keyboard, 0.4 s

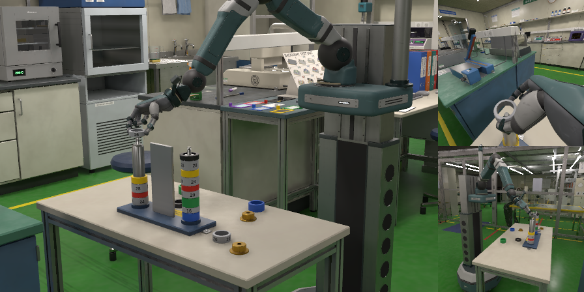R -249 339 1751, -30 71 -64, -90 0 43, 29, tips 15 16 125, 15 75 125, 6 45 63. Base. Camera 593, 0 22 98, 100 1 0

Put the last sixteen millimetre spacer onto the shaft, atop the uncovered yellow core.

> f53 w1 x15
